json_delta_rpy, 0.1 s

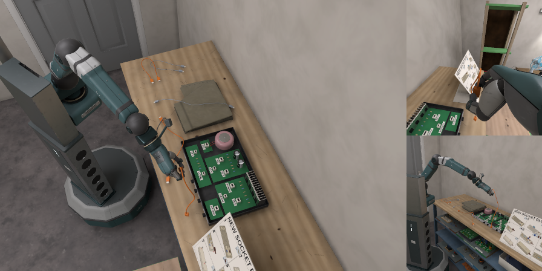R 3 -721 354, 42 -44 -79, -72 -69 1, 0, tips 18 36 106, 19 57 107, 6 45 63. Base. Camera -394 -1105 1410, 44 33 -83, 60 -80 0

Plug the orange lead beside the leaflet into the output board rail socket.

{}
